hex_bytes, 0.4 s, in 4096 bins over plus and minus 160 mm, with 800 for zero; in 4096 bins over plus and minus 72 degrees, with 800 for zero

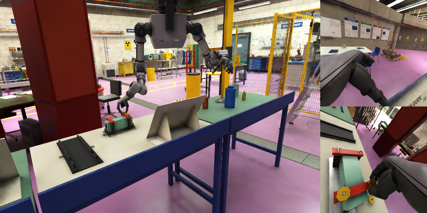R -304 442 1401, 0 100 0, -99 0 15, 22, tips 12 28 124, 22 63 125, 5 66 125, -12 42 56, -28 40 51. L 386 141 1268, -58 66 -47, -43 24 87, 96, tips 15 12 123, 26 -105 124, 5 -106 125, -16 -106 122, -40 -102 103. Base. Camera 569, -1 28 96, 100 4 0

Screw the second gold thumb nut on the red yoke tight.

800800800800800800A0F81D78880281289380F8008487FF8017F183A7FD7F2834800800800800800800000800800800800800800800800800800800800800800800800800800
